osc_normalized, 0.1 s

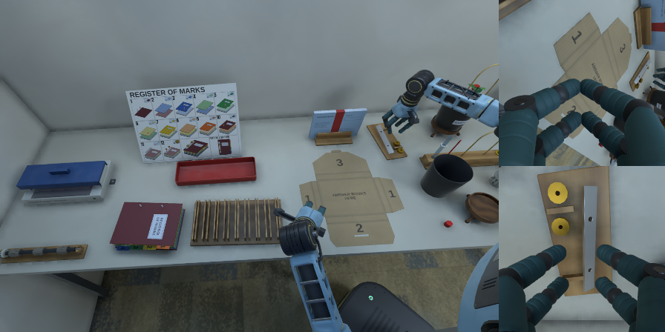R 500 -507 87, 0 1 -100, 65 76 0, 27, tips 18 -22 131, 19 22 131, -19 22 131, -19 -22 131. L 478 77 169, 18 -66 -73, 20 -70 69, 0, tips 19 5 130, 19 -8 131, -19 -7 130, -19 6 130. Base. Camera 343 438 909, 44 -39 -81, -70 -71 -3

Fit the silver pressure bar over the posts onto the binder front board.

[0.004, 0.004, -0.007, 0.000, 0.000, 0.000, 0.51, 0.000, 0.000, 0.000, 0.000, 0.000, 0.000, 0.000, 0.000, 0.000, 0.000, 0.000, 0.000, 0.002, 0.001, -0.001, 0.000, 0.000, 0.000, 1.00, 0.000, 0.000, 0.000, 0.000, 0.000, 0.000, 0.000, 0.000, 0.000, 0.000, 0.000, 0.000, 0.000, 0.000, 0.000]
